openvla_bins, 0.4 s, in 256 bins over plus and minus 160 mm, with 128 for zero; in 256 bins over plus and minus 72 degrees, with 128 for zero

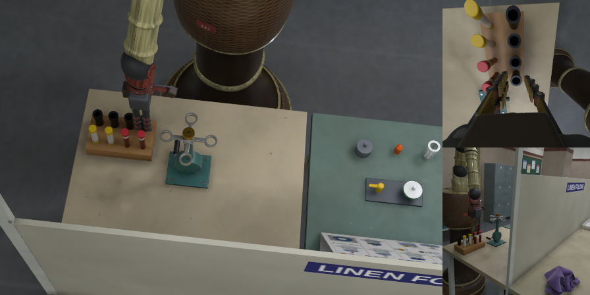R -211 -83 2032, -4 43 90, 10 -90 43, 40. Camera 1908, 4 -43 -90

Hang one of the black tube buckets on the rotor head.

128 127 128 128 128 128 33
